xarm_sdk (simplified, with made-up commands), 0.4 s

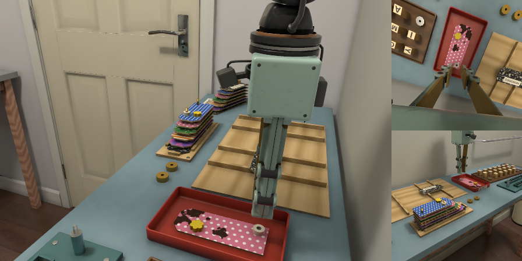R 771 209 998, -1 1 -100, -18 98 1, 29. Camera 808 -215 1302, -32 86 -41, 94 35 1
arm.set_servo_cartesian([771.0, 209.0, 998.5, 179.5, -0.6, -169.7])
arm.set_gripper_position(141)

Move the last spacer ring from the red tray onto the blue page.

arm.set_servo_cartesian([771.8, 208.5, 964.8, 180.1, 0.1, -169.7])
